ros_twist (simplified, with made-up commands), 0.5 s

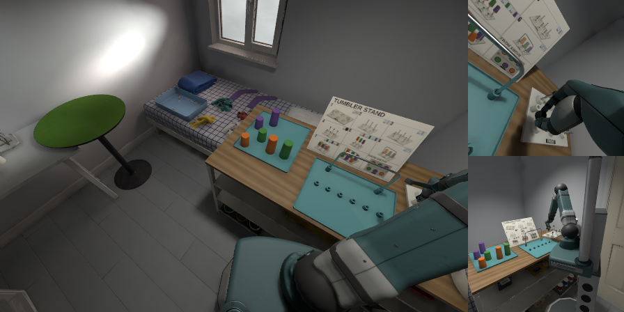R 424 -473 145, -9 -19 -98, 78 -62 5, 5, tips 15 34 124, 15 62 125, 6 45 63. Base. Camera 13 187 765, 60 12 -79, 20 -98 0

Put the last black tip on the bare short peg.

twist: {linear: {x: -0.055, y: -0.235, z: -0.011}, angular: {x: -0.01, y: 0.00, z: -0.26}}
gripper: {position: 0.000}
thumb: {thumb_x: 0.000, thumb_y: 0.000, thumb_z: 0.000}
index: {index_x: 0.000, index_y: 0.000, index_z: 0.000}
middle: {middle_x: 0.000, middle_y: 0.000, middle_z: 0.000}
cmd_vel: {linear: {x: 0.000, y: 0.000}, angular: {z: 0.000}}
